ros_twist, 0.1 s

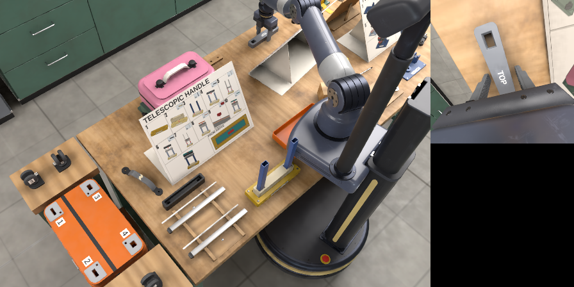R 629 -330 836, -1 0 -100, -99 11 0, 56. Base. Camera -183 954 2189, 36 -41 -84, -76 -65 0

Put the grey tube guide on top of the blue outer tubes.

twist: {linear: {x: 0.000, y: 0.000, z: 0.000}, angular: {x: 0.00, y: 0.00, z: 0.00}}
gripper: {position: 0.016}
cmd_vel: {linear: {x: 0.000, y: 0.000}, angular: {z: 0.00}}
